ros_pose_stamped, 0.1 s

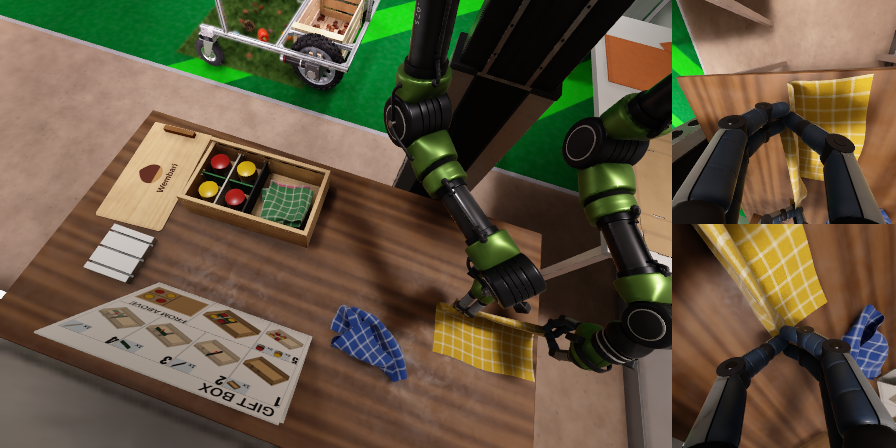R 377 107 100, 24 1 -97, 91 -35 23, 0, tips 0 -5 145, 12 4 146, -12 5 147. L 368 317 99, -31 0 -95, 94 -14 -31, 0, tips 0 7 145, 12 -3 145, -12 -5 146. Base. Camera 618 -184 813, -41 -8 -91, -35 94 7
right_pose: {position: {x: 0.3768, y: 0.1070, z: 0.1000}, orientation: {x: 0.815, y: 0.566, z: 0.103, w: 0.068}}
right_gripper: {position: 0.0000}
right_thumb: {thumb_x: 0.0000, thumb_y: -0.0049, thumb_z: 0.1453}
right_index: {index_x: 0.0115, index_y: 0.0039, index_z: 0.1457}
right_middle: {middle_x: -0.0115, middle_y: 0.0052, middle_z: 0.1466}
left_pose: {position: {x: 0.3677, y: 0.3165, z: 0.0993}, orientation: {x: -0.746, y: -0.647, z: 0.120, w: 0.103}}
left_gripper: {position: 0.0000}
left_thumb: {thumb_x: 0.0000, thumb_y: 0.0070, thumb_z: 0.1449}
left_index: {index_x: 0.0115, index_y: -0.0027, index_z: 0.1451}
left_middle: {middle_x: -0.0115, middle_y: -0.0047, middle_z: 0.1464}
base: {forward: 0.0000, left: 0.0000, turn_left: 0.000}

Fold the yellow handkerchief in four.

right_pose: {position: {x: 0.3992, y: 0.1097, z: 0.0851}, orientation: {x: 0.799, y: 0.593, z: 0.078, w: 0.055}}
right_thumb: {thumb_x: 0.0000, thumb_y: 0.0171, thumb_z: 0.1333}
right_index: {index_x: 0.0115, index_y: -0.0105, index_z: 0.1386}
right_middle: {middle_x: -0.0115, middle_y: -0.0114, middle_z: 0.1383}
left_pose: {position: {x: 0.3864, y: 0.3185, z: 0.0841}, orientation: {x: -0.737, y: -0.658, z: 0.115, w: 0.104}}
left_thumb: {thumb_x: 0.0000, thumb_y: -0.0139, thumb_z: 0.1337}
left_index: {index_x: 0.0115, index_y: 0.0112, index_z: 0.1388}
left_middle: {middle_x: -0.0115, middle_y: 0.0115, middle_z: 0.1383}
base: {forward: 0.0001, left: 0.0000, turn_left: 0.000}
